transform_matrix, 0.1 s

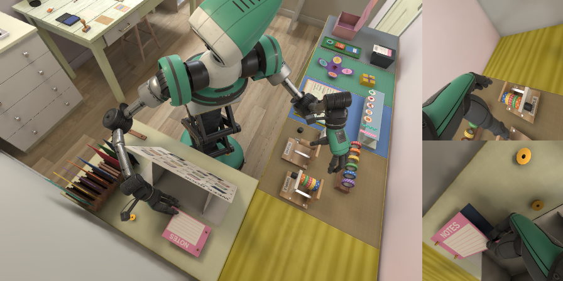R 482 -362 854, 60 72 -34, -20 -28 -94, 0, tips 16 43 123, 21 53 126, 5 54 126, -13 47 122, -27 49 110. L 540 203 1055, 0 0 -100, -100 0 0, 96, tips 15 12 123, 21 -106 124, 4 -106 125, -13 -107 122, -28 -104 102. Base. Camera 673 -336 1739, -44 23 -87, 39 92 5
right matrix: 0.771 -0.204 0.604 0.482 -0.637 -0.275 0.720 -0.362 0.019 -0.940 -0.342 0.854; gripper: 0.000; thumb: 0.016 0.043 0.123; index: 0.021 0.053 0.126; middle: 0.005 0.054 0.126; ring: -0.013 0.047 0.122; little: -0.027 0.049 0.110
left matrix: 0.000 -1.000 -0.001 0.540 -1.000 0.000 0.002 0.203 -0.002 0.001 -1.000 1.055; gripper: 0.096; thumb: 0.015 0.012 0.123; index: 0.021 -0.106 0.124; middle: 0.004 -0.106 0.125; ring: -0.013 -0.107 0.122; little: -0.028 -0.104 0.102
base: 0.000 0.000 0.000

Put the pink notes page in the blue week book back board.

right matrix: 0.771 -0.210 0.602 0.483 -0.637 -0.285 0.716 -0.362 0.021 -0.935 -0.353 0.853; thumb: 0.018 0.062 0.115; index: 0.020 0.040 0.121; middle: 0.005 0.047 0.123; ring: -0.013 0.047 0.121
